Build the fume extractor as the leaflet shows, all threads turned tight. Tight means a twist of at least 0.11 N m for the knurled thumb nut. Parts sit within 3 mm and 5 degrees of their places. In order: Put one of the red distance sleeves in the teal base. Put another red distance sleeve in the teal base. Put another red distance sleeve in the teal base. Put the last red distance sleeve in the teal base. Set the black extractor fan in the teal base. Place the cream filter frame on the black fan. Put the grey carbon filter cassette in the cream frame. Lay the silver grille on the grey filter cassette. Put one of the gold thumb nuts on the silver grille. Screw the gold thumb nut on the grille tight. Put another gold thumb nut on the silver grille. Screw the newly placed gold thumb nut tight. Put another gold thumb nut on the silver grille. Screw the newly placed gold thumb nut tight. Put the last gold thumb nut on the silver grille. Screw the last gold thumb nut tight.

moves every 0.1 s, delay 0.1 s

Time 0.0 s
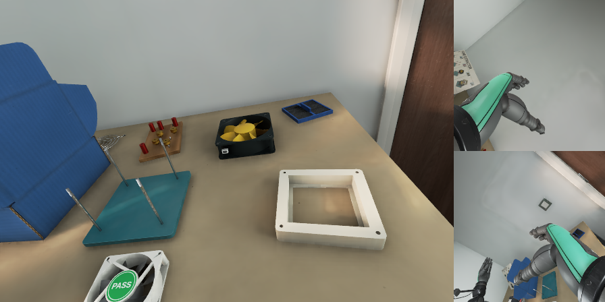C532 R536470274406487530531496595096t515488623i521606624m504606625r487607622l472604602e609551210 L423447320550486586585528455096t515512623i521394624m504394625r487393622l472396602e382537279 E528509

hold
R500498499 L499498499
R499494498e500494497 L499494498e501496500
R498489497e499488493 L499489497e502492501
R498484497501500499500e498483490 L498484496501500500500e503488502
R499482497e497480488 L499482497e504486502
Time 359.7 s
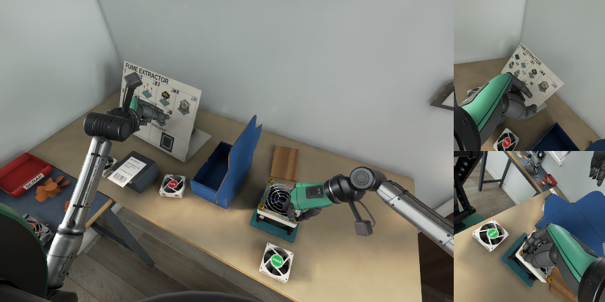C548 R546647319500600501404500527003t514537625i524557625m506555624r490540566l478539559e603581240 L451602377557564551567500426007t515469624i515437625m507456575r490460566l479461560e425603257 E515548

R500505499
Rt501500500
R501505498499507500500
R501505498499527500500i500501500m501506503e494514476
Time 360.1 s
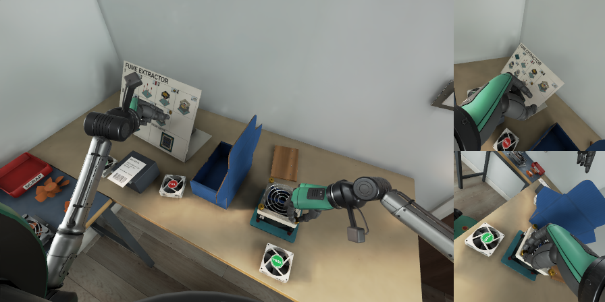C548 R547647318499600501407499537003t514537624i524556625m506554624r490540566l478539559e604581237 L452602377557564551567500426007t515469624i515437625m507456575r490460566l479461560e426603256 E515548

R500506498499546500500m501506504e481530458
R500506497499556500500e471535455
R500506497499558500500m500507504e463534461
R499506498498560500500e450535469
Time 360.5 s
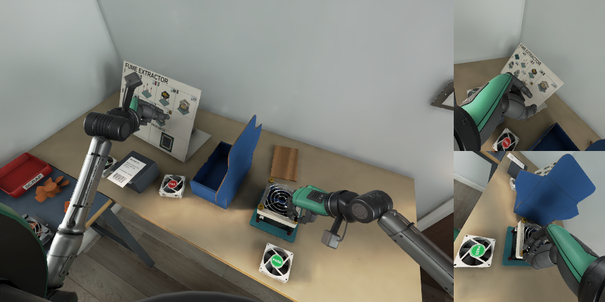C548 R546647318499600501439499579003t515537624i524556625m506555624r490540566l478539559e598590225 L451602377557564551567500426007t515469624i515437625m507456575r490460566l479461560e425603256 E515548

R499506498498562500500
R500506499499564500500m501507504
R500506498499564500500e431522502
R499505498498564500500e451512522
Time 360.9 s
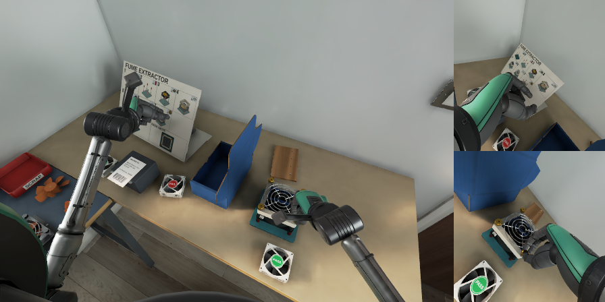C548 R546646318499600501520500598004t515537624i524557625m506556624r490540566l478539559e575603215 L451602377557564551567500426007t515469624i515437625m507456575r490460566l479461560e425603256 E515548

R499503499499561500500e459506532
R500499500499524500500m500505504
R500495499499477500500
R501495499500446500500e559488482
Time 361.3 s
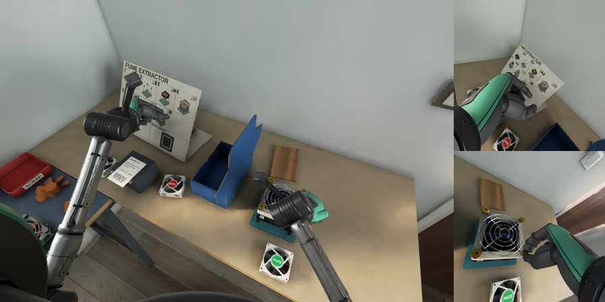C548 R546646318499600500578501562005t515537624i524557625m506558626r490540566l478539559e559606223 L452602377557564551567500426007t515469624i515437625m507456575r490460566l479461560e426603256 E515548

R502497498500438500500m500499499e570479486
R502498498500437501500m500495497
R501499500500437501500m500495497
R501499501500439501500
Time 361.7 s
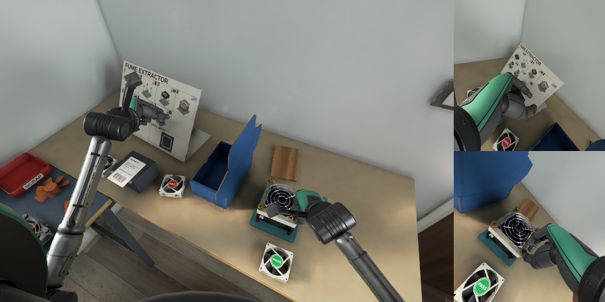C548 R546645318500600499510501600006t515537624i524557625m507559627r490540566l478539559e584599219 L451602377557564551567500426007t515469624i515437625m507456575r490460566l479461560e425603256 E515548

R501499501500443501500
R502498501500445502500
R503499501500445502500
R502499501500444501500
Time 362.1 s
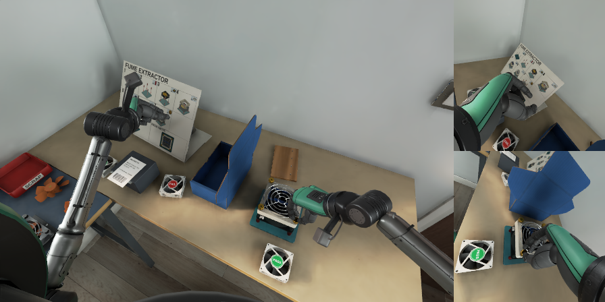C548 R546645317501600499433501574004t515537624i524557625m507557626r490540566l478539559e602585227 L451602377557564551567500426007t515469624i515437625m507456575r490460566l479461560e425603256 E515548

R501499501500441501500
R499500501500438501500
R499504502499437501500
R499507501499451501500
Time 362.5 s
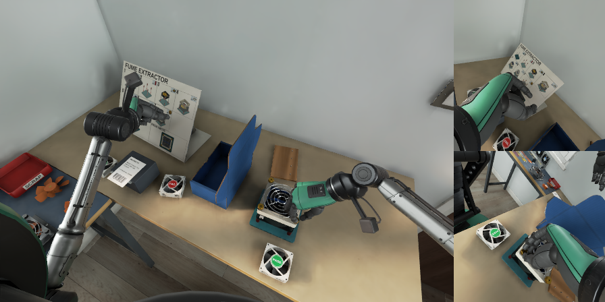C548 R547645318500600501400500502004t515537624i524557625m507557626r490540566l478539559e600582244 L451602377557564551567500426007t515469624i515437625m507456575r490460566l479461560e425603256 E515548

R499507500499496501500
R501507499500538500500
R502506498500559499500m500503502
R502505498499563500500m500504502
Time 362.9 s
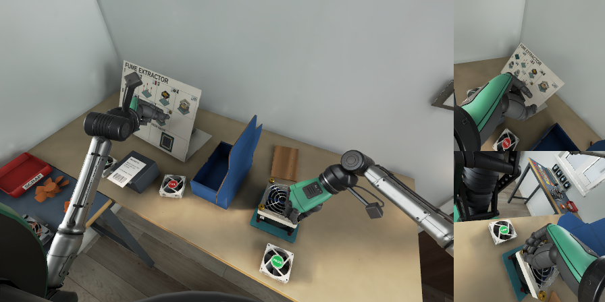C548 R547647318499600501401499486003t515537624i524556625m506553623r490540566l478539559e598582248 L452602377557564551567499426007t515469624i515437625m507456575r490460566l479461560e426603256 E515548

R501505498499561501500t499500500e506513449
R500505498499559501500m500504503e488525449
R499505498499558500500m500504502e476529454
R499505498499559500500t501506498i500497499m500501501r500500499e465531462
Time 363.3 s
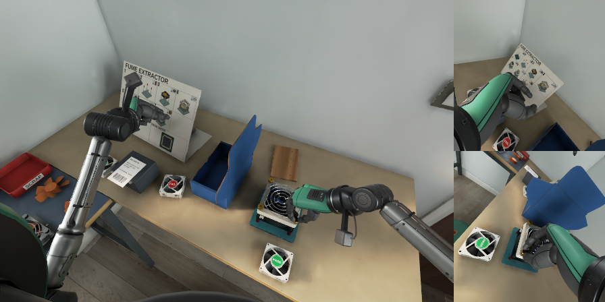C548 R546647318499600500424499565003t515537624i523556625m506554623r490540566l478539559e600588228 L451602377557564551567500426007t515469624i515437625m507456575r490460566l479461560e425603256 E515548

R499505498500560500500t502511497i499495498m500498500r500500497l501500497e451533469
R499505498500562500500t503513496i499494498m500497499
R499505499499564500500t502512496m500496499r500500497
R499505500499565500500t503509497i499496499m500499500r500500497l501501498e433521505
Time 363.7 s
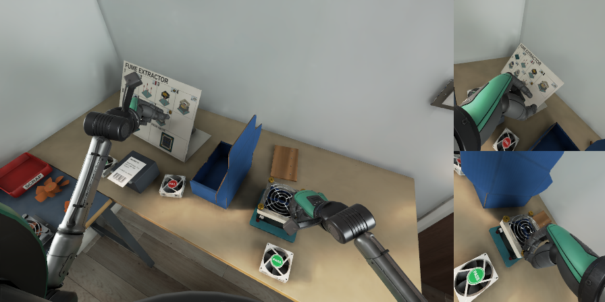C548 R546647318499600500497500600000t514541623i523554624m506553623r490540564l479539557e581600216 L451602377557564551567500426007t515469624i515437625m507456575r490460566l479461560e425603256 E515548

R499503500499565500500t503505498i499497499m500501500r500500497l501501498e460509527
R500501501499561499500t503502499i499499499m500502501r500500497l500500498e482501541
R501497501500524499500t502500500i500499499m500502501r500500497l500500498
R501492500500477499500r500501498
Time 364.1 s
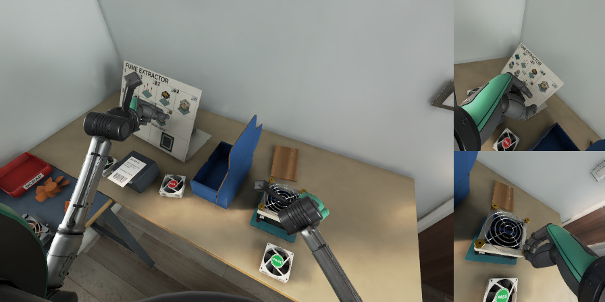C548 R546647318498600500576501565000t514542623i523555625m506553623r490540561l479540554e564606224 L452602377557564551567500426007t515469624i515437625m507456575r490460566l479461560e426603256 E515548

R502492498500446500500t501503499i500499500l500501499
R501495497500438500500t500495502i500503502m500502502r500500507l500499506
R501498498500437501500t500495502
R501499500500437501500i500502501
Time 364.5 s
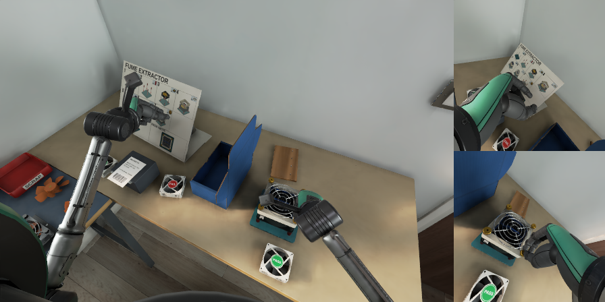C548 R546645318500600499531501595000t515542623i523554625m506555624r490540560l479540554e581600220 L451602377557564551567500426007t515469624i515437625m507456575r490460566l479461560e425603256 E515548

R501499502501440501500
R502498501501444501500
R502498501500447502500
R502498501500448502500
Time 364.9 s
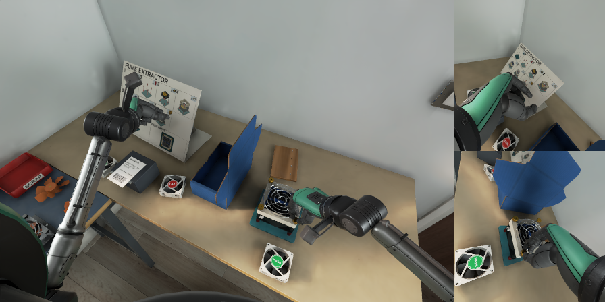C548 R546645317501600500449501586004t515538625i523556626m506557626r490540566l479539559e602586225 L451602377557564551567500426007t515469624i515437625m507456575r490460566l479461560e425603256 E515548

R502499501500447501500
R501499501500444501500
R499500502499440501500
R499503502499437501500
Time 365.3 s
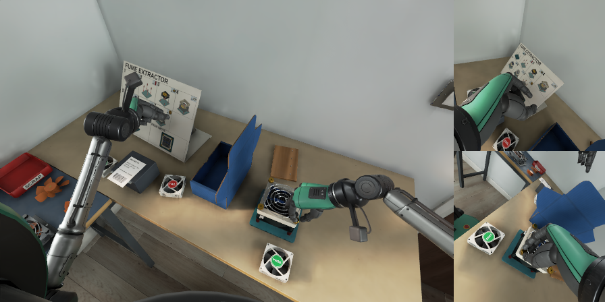C548 R547645317501600500404501528004t515538625i523556626m506557626r490540566l479539559e604580239 L451602377557564551567500426007t515469624i515437625m507456575r490460566l479461560e425603256 E515548

R499507502499444501500
R499507501500486500500
R500506499500531499500
R502506497500557500500
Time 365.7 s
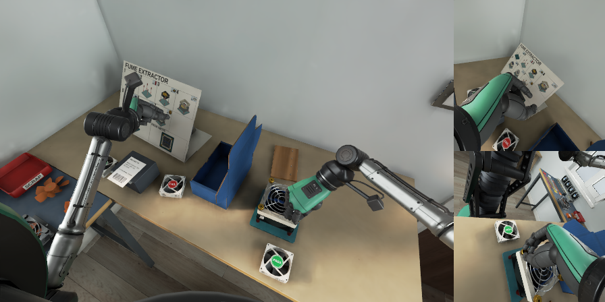C548 R547647318499600500406499466003t515538625i523556626m506555624r490540566l479539559e596580254 L452602377557564551567500426007t515469624i515437625m507456575r490460566l479461560e426603256 E515548

R502506497499563500500
R501506498499561501500i501502500m501503502e510511451
R499506498499557501500e492524450
R499506497499556500500i501503500m501503502e481529454
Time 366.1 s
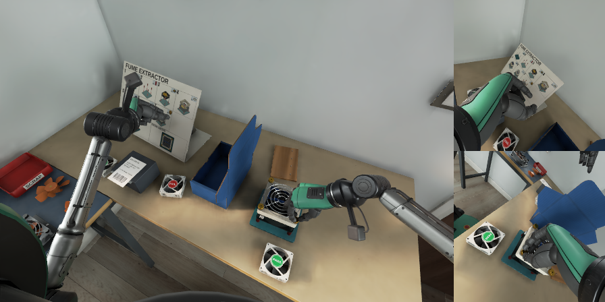C548 R547647318500600500411499545002t515537625i523555625m506555624r490540566l479539559e603583236 L451602377557564551567500426007t515469624i515437625m507456575r490460566l479461560e425603256 E515548

R499506497499556500500e472529461
R499506497499557500500i500500501m501504503e460532468
R499505497499560500500i499499500m500505503
R498506498499563500500
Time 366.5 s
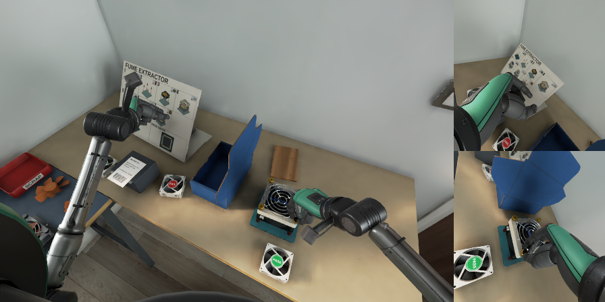C548 R547647318499600500468500595004t514537625i524558625m507555624r490540566l479539559e592594220 L451602377557564551567500426007t515469624i515437625m507456575r490460566l479461560e425603256 E515548

R498506498499564500500
R498506499499565501500t501501499m500505503e442516514
R498506499499565501500m501505504e470505536
R498505500499553500500e488499541
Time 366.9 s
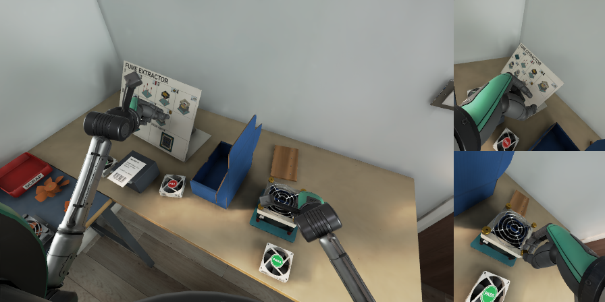C548 R547647318499600500553501585004t514538624i523556625m506556624r490540566l479539559e567605218 L452602377557564551567500426007t515469624i515437625m507456575r490460566l479461560e426603257 E515548

R499505500499529500500e494499526
R499506500499510500500t500499501e498499509
R498506499m500505504
hold
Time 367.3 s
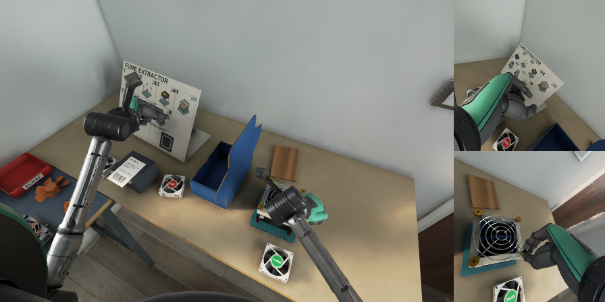C548 R547647318500600500586500551003t515538624i523556625m506555624r490540566l479539559e563605229 L451602377557564551567500426007t515469624i515437625m507456575r490460566l479461560e425603256 E515548

R498504499m500506504
R498499499
R499496499500489501500
R500495500500466501500
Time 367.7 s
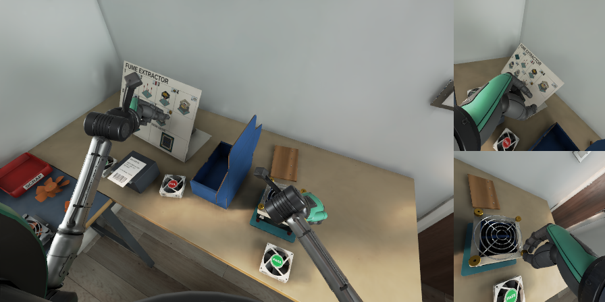C548 R546646318500600499586501551005t515537625i523556625m506557627r490540566l479539559e563605229 L451602377557564551567500426007t515469624i515437625m507456575r490460566l479461560e425603256 E515548

R502496499500447500500m500501500e557486479
R502497498500438500500m500497498e567476482
R501498498501437501500m500496497
R500499500500437502500
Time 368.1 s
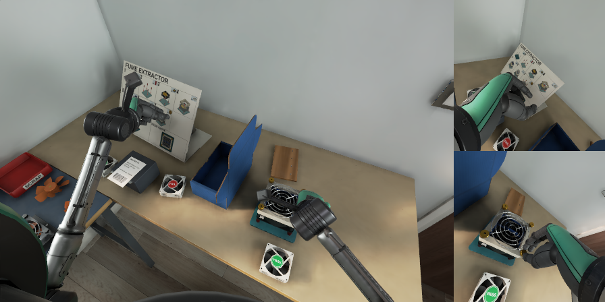C548 R547645318501600499539501592006t515537625i523556625m506560628r490540566l479539559e582600223 L451602377557564551567500426007t515469624i515437625m507456575r490460566l479461560e425603256 E515548

R500499501500439501500m500498499
R502498501501444501500
R502498501500448502500
R502499501500450502500
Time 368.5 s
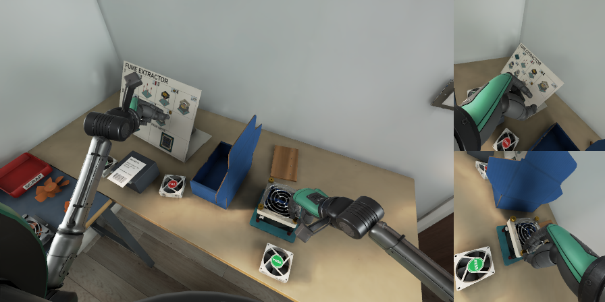C548 R546645317501600499456501590004t515537625i523556625m506556626r490540566l479539559e603585226 L451602377557564551567500426007t515469624i515437625m507456575r490460566l479461560e425603256 E515548

R502499502500450501500
R501499502500448501500
R500498502500443501500
R499501502500439501500
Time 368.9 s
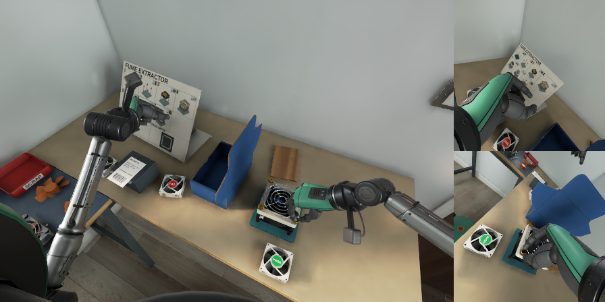C548 R547645317501600500408501539004t515537625i523556625m506556626r490540566l479539559e606578238 L451602377557564551567500426007t515469624i515437625m507456575r490460566l479461560e425603256 E515548

R499506501499437500500
R499507501499459500500
R499506500499505500500e500501499
R500507498499544500500e521503467
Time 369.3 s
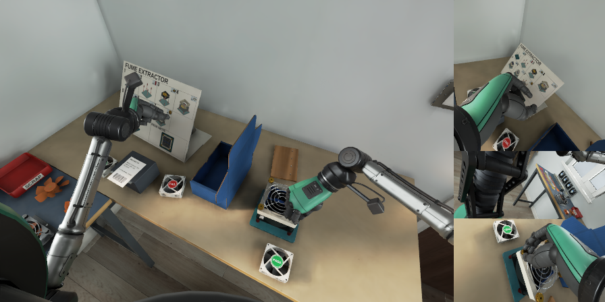C548 R547646318499600501407500464004t515537625i523556625m506555625r490540566l479539559e596578255 L451602377557564551567500426007t515469624i515437625m507456575r490460566l479461560e425603256 E515548

R502507498500561500500
R502506498500562500500i501503502m500503501
R500506498499559500500e506514452
R499506499499556501500i501504502m500502501e485532450
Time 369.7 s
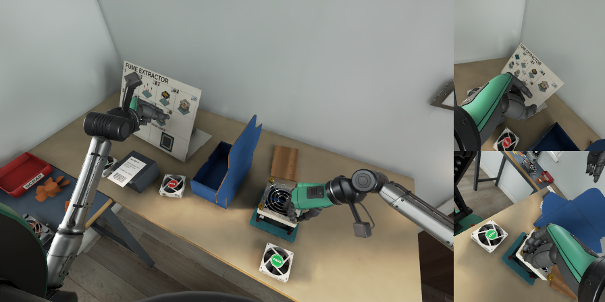C548 R547646318500600501406500534003t515537625i523554624m506555625r490540566l479539559e605578241 L451602377557564551567500426007t515469624i515437625m507456575r490460566l479461560e425603257 E515548

R499506499499556500500m500502501e472538453
R500506499499556500500i502507503e464536462
R500506499499558500500i502508503
R500506499499562500500
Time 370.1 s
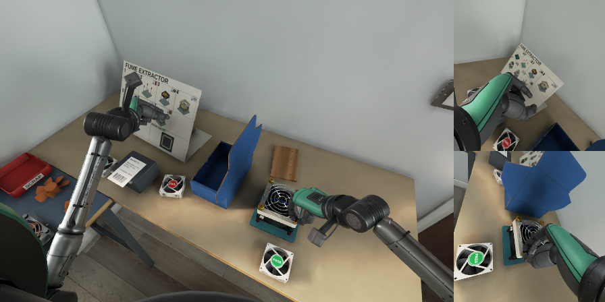C548 R546647318499600500457500590002t515537625i523552624m506556625r490540566l479539559e597591223 L451602377557564551567500426007t515469624i515437625m507456575r490460566l479461560e425603256 E515548

R499506500499564499500i502510503
R499506500499565499500i502510502m500502501e426528501
R499505500499565500500i502511502e441517519
R499503500499561500500e464506535
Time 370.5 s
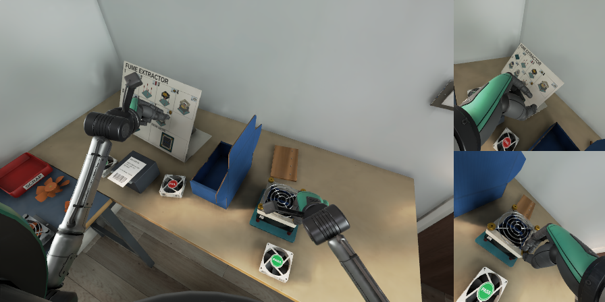C548 R546647318499600500541500591003t515537625i523553625m506557625r490540566l479539559e571604217 L451602377557564551567500426007t515469624i515437625m507456575r490460566l479461560e426603256 E515548

R500499501499524500500i502510503m501501502
R501494500499477500500i500498500m501500502
R502493499500447500500i499494499
R502495498501438500500i499493498m500499499
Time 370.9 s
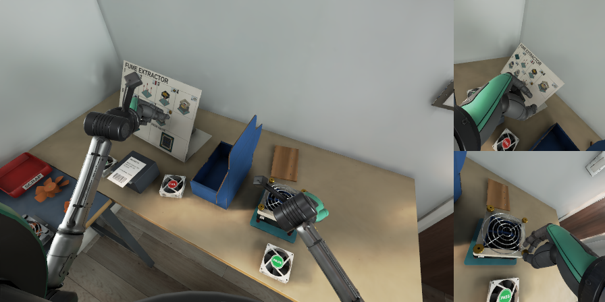C548 R546646317499600499568501573008t515537625i525563627m507558627r490540566l479539559e568605222 L452602377557564551567499426007t515469624i515437625m507456575r490460566l479461560e426603255 E515548

R501498498501437501500
R501499500500437501500m499499499
R501499501500440501500
R502498502500445501500
